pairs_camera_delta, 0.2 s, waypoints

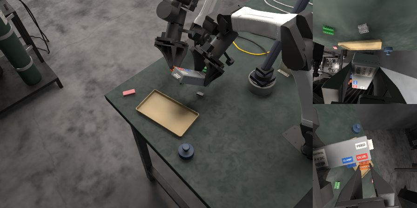R 64 -129 969, -21 97 15, -76 -7 -64, 25. L 164 -89 1013, -61 76 23, 48 58 -66, 56. Camera 873, -10 -60 -80

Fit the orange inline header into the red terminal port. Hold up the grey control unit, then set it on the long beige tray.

R: position x=+0 y=+1 z=+1 rotation rx=+0.1 ry=+0.1 rz=-0.1 grip=-10 | L: position x=+0 y=+0 z=+1 grip=-11
